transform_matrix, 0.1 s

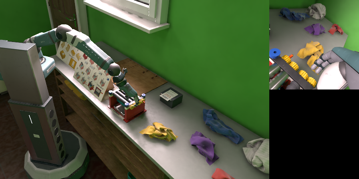R -89 -712 1015, 21 -1 -98, -49 -86 -10, 55, tips 15 12 125, 21 81 125, 4 83 126. Base. Camera -1137 -915 1890, 79 14 -59, 19 -98 2
matrix: 0.845 -0.493 0.208 -0.089 -0.502 -0.865 -0.009 -0.712 0.185 -0.097 -0.978 1.015; gripper: 0.055; thumb: 0.015 0.012 0.125; index: 0.021 0.081 0.125; middle: 0.004 0.083 0.126
base: 0.000 0.000 0.000

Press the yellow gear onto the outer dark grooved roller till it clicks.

matrix: 0.928 -0.355 0.114 -0.099 -0.365 -0.927 0.088 -0.709 0.075 -0.123 -0.990 1.012; thumb: 0.015 0.011 0.124; index: 0.021 0.082 0.126; middle: 0.005 0.082 0.126
